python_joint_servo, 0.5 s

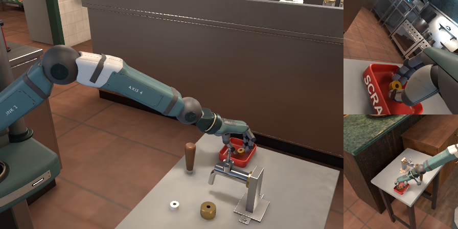R joints -48 45 77 3 0, 555 579 865, 21 24 -95, 63 71 32, 17, tips 15 29 125, 24 60 126, 7 62 125. Torso joints 487. Camera 969 -236 1490, -57 66 -49, 76 65 -1
arm.servo_j([-0.844, 0.790, 1.338, 0.045, -0.001])
arm.gripper.move(0.017)
arm.move_thumb(0.015, 0.029, 0.125)
arm.move_index(0.024, 0.060, 0.126)
arm.move_middle(0.007, 0.062, 0.125)
torso.move(0.487)

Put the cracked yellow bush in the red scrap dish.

arm.servo_j([-0.845, 0.782, 1.345, 0.037, -0.002])
arm.gripper.move(0.035)
arm.move_thumb(0.015, 0.018, 0.125)
arm.move_index(0.024, 0.073, 0.126)
arm.move_middle(0.007, 0.073, 0.125)
